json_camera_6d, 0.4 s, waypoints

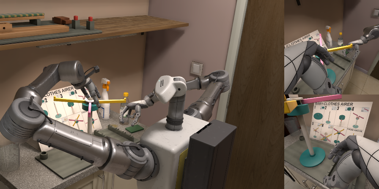R -77 148 1723, -36 91 -20, -87 -24 43, 46, tips 14 20 134, 26 81 135, 7 82 135, -11 44 71. L -192 25 1402, 42 79 44, 25 37 -90, 69, tips 12 -8 134, 26 -93 135, 7 -93 135, -11 -44 71. Base. Camera 922, 8 -93 -36
{"right": {"position": [-0.077, 0.148, 1.723], "rotation": [-0.347, -0.332, -0.877, -0.868, -0.241, 0.435], "gripper": 0.046, "thumb": [0.014, 0.020, 0.134], "index": [0.026, 0.081, 0.135], "middle": [0.007, 0.082, 0.135], "ring": [-0.011, 0.044, 0.071]}, "left": {"position": [-0.192, 0.025, 1.402], "rotation": [0.872, -0.488, 0.042, 0.249, 0.370, -0.895], "gripper": 0.069, "thumb": [0.012, -0.008, 0.134], "index": [0.026, -0.093, 0.135], "middle": [0.007, -0.093, 0.135], "ring": [-0.011, -0.044, 0.071]}, "base": [0.000, 0.000, 0.000]}

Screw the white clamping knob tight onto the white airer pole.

{"right": {"position": [-0.077, 0.148, 1.724], "rotation": [-0.344, -0.341, -0.875, -0.869, -0.238, 0.434], "gripper": 0.046, "thumb": [0.014, 0.020, 0.134], "index": [0.026, 0.082, 0.135], "middle": [0.007, 0.082, 0.135], "ring": [-0.011, 0.044, 0.071]}, "left": {"position": [-0.192, 0.026, 1.402], "rotation": [0.867, -0.497, 0.035, 0.245, 0.366, -0.898], "gripper": 0.069, "thumb": [0.011, -0.008, 0.134], "index": [0.026, -0.093, 0.135], "middle": [0.006, -0.093, 0.135], "ring": [-0.011, -0.044, 0.072]}, "base": [0.000, 0.000, 0.000]}
